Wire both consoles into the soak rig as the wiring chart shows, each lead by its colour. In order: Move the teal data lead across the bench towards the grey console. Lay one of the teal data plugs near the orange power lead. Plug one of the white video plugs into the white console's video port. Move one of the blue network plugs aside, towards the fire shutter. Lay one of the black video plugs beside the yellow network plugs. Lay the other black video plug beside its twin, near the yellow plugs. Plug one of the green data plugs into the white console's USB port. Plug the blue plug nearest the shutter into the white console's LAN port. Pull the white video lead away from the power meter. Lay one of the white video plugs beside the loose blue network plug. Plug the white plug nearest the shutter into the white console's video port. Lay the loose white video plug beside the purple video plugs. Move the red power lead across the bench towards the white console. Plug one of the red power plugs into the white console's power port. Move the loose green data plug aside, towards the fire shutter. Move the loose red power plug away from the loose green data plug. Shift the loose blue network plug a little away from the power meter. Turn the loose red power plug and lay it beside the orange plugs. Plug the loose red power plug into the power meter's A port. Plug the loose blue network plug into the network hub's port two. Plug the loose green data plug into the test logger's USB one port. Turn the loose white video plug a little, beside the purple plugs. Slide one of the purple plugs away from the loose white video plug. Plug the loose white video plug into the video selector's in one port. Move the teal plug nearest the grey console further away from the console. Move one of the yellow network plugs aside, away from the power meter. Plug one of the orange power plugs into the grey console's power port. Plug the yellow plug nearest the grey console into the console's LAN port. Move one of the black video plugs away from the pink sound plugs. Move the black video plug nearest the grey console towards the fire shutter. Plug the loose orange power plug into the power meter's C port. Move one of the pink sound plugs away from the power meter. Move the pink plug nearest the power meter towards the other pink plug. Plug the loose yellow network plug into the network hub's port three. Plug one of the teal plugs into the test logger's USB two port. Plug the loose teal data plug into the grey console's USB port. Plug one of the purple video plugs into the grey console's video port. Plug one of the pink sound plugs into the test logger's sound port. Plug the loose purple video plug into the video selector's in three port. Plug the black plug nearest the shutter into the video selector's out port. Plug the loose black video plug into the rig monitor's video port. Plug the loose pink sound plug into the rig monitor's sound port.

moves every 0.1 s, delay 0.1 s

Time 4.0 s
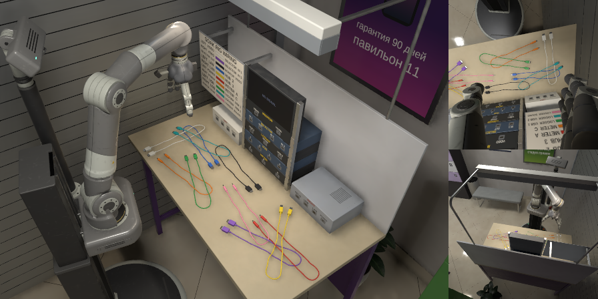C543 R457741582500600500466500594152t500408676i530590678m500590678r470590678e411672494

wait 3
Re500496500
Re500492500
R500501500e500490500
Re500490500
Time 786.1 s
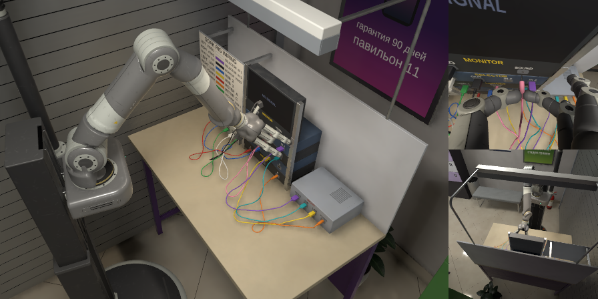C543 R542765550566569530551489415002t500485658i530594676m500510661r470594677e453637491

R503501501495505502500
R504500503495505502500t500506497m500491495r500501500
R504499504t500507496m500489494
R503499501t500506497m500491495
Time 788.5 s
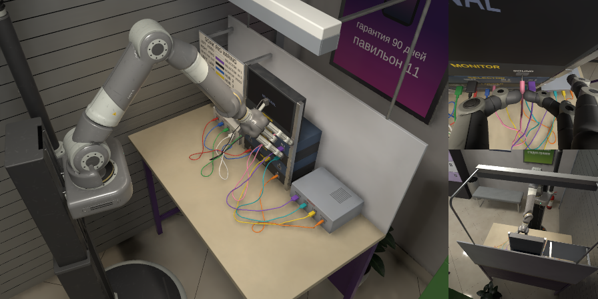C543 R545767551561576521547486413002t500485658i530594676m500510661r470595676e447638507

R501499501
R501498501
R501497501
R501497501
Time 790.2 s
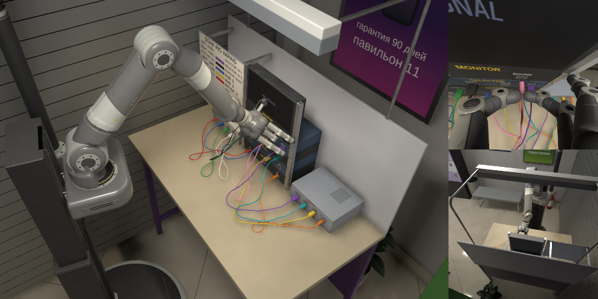C543 R546765551567569527549486414002t500485658i530594676m500510661r470595676e453638495

R500500500508499488500
R500501501507499491500
R501500502504499495500
R502500502
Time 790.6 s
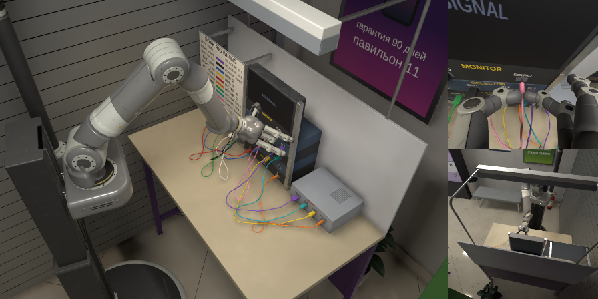C543 R546765552576555535549487414002t500485658i530594676m500510661r470595676e460643487

R503500502
R504501502
hold
hold
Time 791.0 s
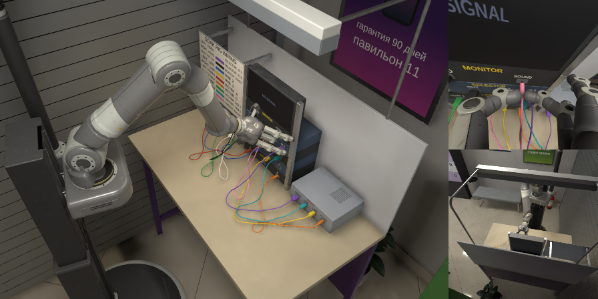C543 R546764552577553536549487414002t500485658i530594676m500510661r470595676e461644486

hold
hold
hold
hold
R500500500
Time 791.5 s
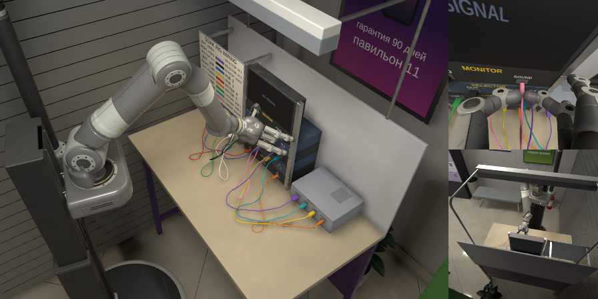C543 R546765552577553536549487414002t500485658i530594676m500510661r470595676e461644486

hold
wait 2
Rt500507496m500488493
Rt500502499m500496498
Rt500499500m500501500
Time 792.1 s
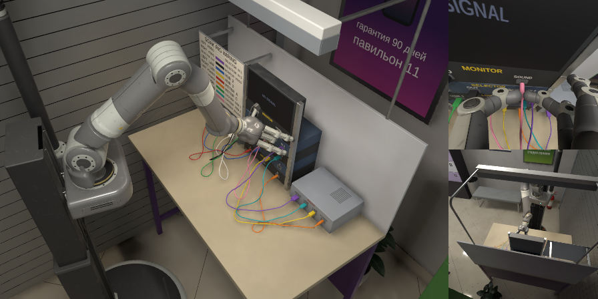C543 R546765552577553536549487414002t500485658i530594676m500510661r470595676e461644486

Rt500497500m500503500
Rt500496500m500504500
R500501500t500495500i500510495m500507500r500510495
Rt500498500i500520489r500517491
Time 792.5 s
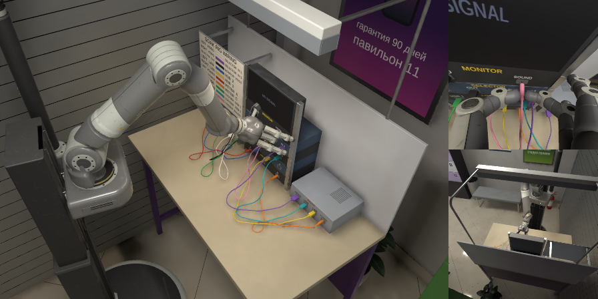C543 R546765552577553536549487414008t500482658i530594676m500513661r470595676e461644486

R500500500m500503499r500519489
Ri500515490r500516489
Ri500512491r500511491
Ri500510493r500509492
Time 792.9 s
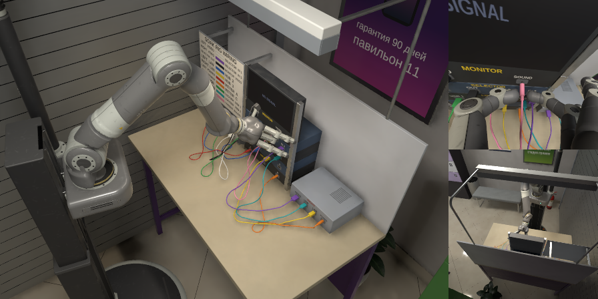C543 R546765552577553536549487414013t500480658i530616664m500517660r470617664e461644487

Ri500507495
R499501499501500499500r500504497
R499503499504499495500
R500505499508498491500
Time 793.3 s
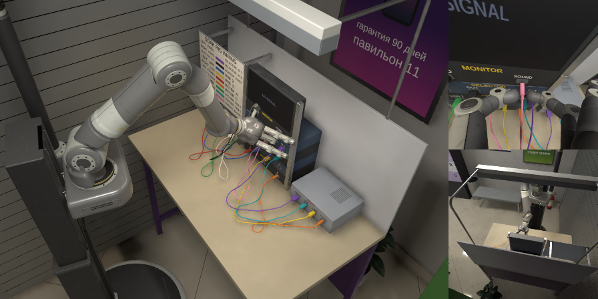C543 R546765552577552536549487414013t500480658i530624658m500517660r470625657e461644486

R500506498510497489500
R499506498509497490500i500502498
R499503500506498494500
hold
